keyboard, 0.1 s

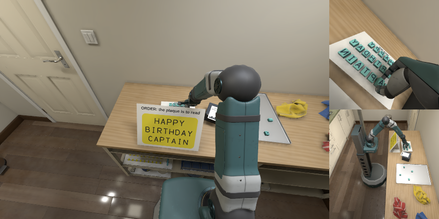R 147 705 549, -4 97 -26, 3 26 97, 11, tips 15 28 124, 15 62 125, 7 45 63. Base. Camera 747, 0 77 64, 100 0 0

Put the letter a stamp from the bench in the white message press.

> d1 w1 x11
